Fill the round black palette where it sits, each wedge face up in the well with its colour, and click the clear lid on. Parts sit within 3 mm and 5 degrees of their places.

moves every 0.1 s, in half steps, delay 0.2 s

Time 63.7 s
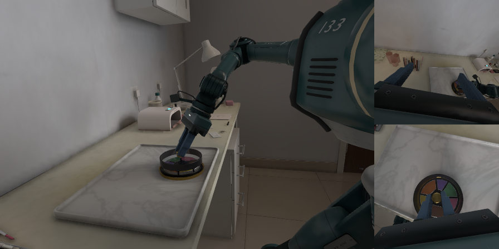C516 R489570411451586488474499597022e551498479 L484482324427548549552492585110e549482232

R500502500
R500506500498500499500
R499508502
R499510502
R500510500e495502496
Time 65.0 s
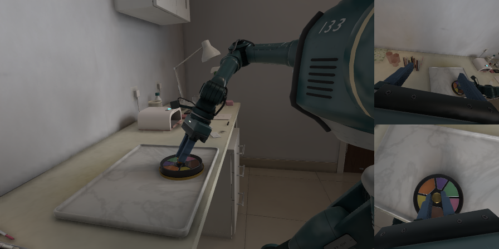C516 R489575411451586487475500597022e550500479 L484482324427548549552492585110e549482232

R500508500
R500514500
R502522501
R502528501
R500534500
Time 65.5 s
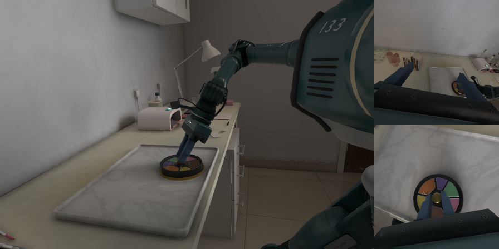C516 R489575411451586487474500597022e550501479 L484482324427547549552492585110e549482232

R500538500
R500540500
R502538501
hold
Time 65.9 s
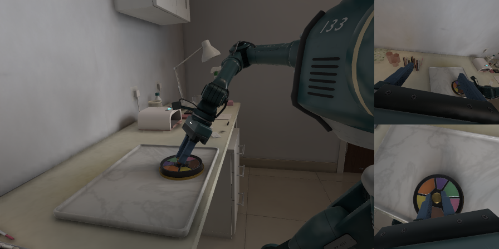C516 R489575411449585487475500597023e551502479 L484481324427547549552492585110e548482232

hold
R502528501
R502520501
R502510501e493494495
R502502501e492488492
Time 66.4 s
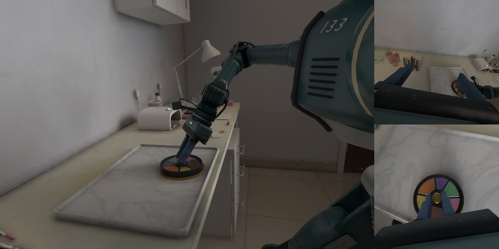C516 R489575411449585487475500597022e551502479 L484482324427547549552492585110e549482232

R500498500
R500494500
hold
R500494500
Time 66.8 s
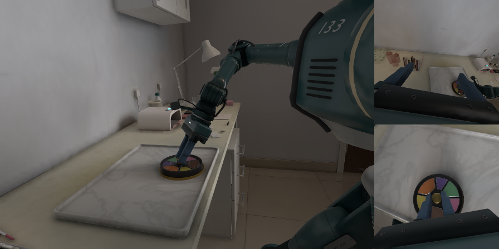C516 R489575411451586487475500597022e550501479 L484482324427548549552492585110e549482232

hold
hold
hold
R500502500
R500506500500500500518
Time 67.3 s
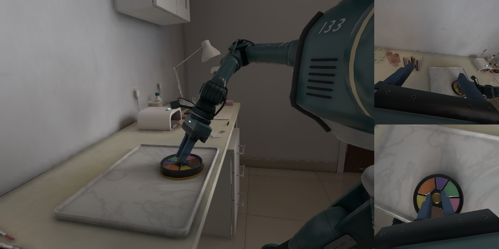C516 R489575411451586487475500597022e550500479 L484482324427548549552492585110e549482232

hold
hold
hold
R502498501
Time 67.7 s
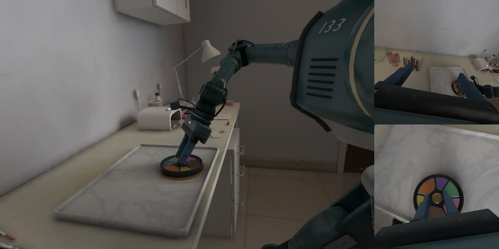C516 R489575411451586487475500597036e550500478 L484482324427548549552492585110e549482232

R504476502
R509450504500500500540
R521426507502500501540
R535412510502500501540e542454518
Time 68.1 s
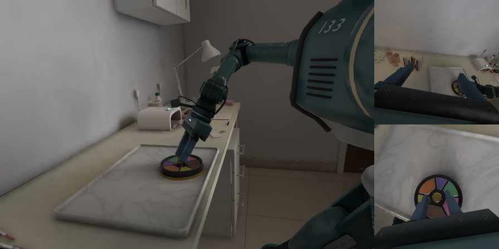C516 R490572411451586487475500597040e551500479 L484482324427548549552492585110e549482232

R545408512500500500540e552452520
R547412513500502500540
R541428511501500498540
R531448509501500498500
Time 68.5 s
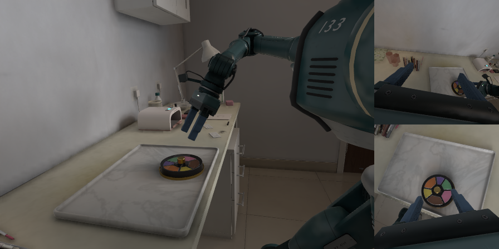C516 R497554413451586487475500597074e559491483 L484482324427548549552492585110e549482232

R516472504
R506490502
hold
hold
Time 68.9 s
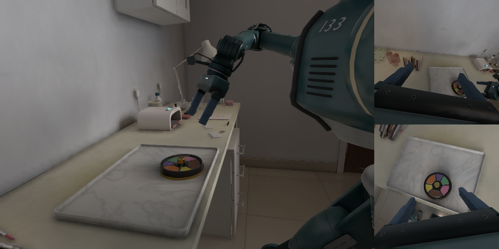C516 R503544415451586487475500597109e567487485 L484482324427548549552492585110e548482232

hold
hold
hold
hold
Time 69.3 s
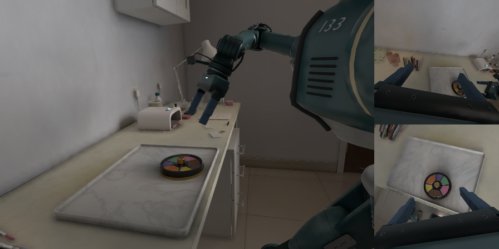C516 R503544415451586487475500597110e567487485 L484482324427548549552492585110e548482232

hold
hold
hold
hold
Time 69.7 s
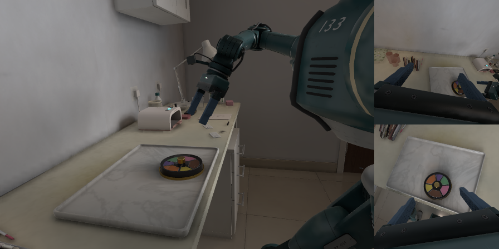C516 R503544415451586487475500597110e567487485 L484482324427548549552492585110e548482232

done
